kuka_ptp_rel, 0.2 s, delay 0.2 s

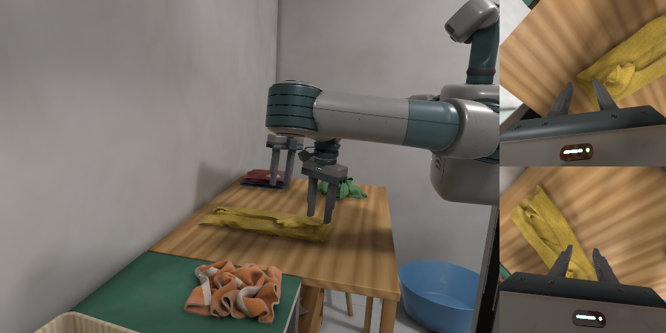R joints 85 34 -83 107 -96 89 -67, 602 -123 882, 9 8 -99, -65 -75 -12, 51. L joints 99 27 -106 131 -96 74 -17, 439 69 844, 5 -4 -100, 86 -51 6, 50. Torso joints 623. Base. Camera 334 1135 1254, 28 -93 -24, -96 -29 1

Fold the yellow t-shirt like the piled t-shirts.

R: PTP_REL {A1 -1.48, A2 2.87, A3 0.42, A4 6.57, A5 -0.36, A6 -0.34, A7 9.88}
L: PTP_REL {A1 -1.39, A2 -0.64, A3 -0.83, A4 0.06, A5 -2.07, A6 0.17, A7 3.00}
